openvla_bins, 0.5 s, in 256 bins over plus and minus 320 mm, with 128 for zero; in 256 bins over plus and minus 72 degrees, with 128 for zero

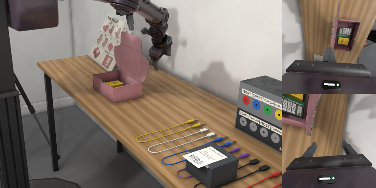R 98 -152 1613, 13 54 83, 59 -72 37, 86. L -46 -316 1690, 13 88 45, -84 34 -42, 0. Base. Camera 1446, 1 -93 -37

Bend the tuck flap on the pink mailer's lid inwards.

128 128 128 128 128 128 200 126 137 130 128 128 128 1 128 128 128
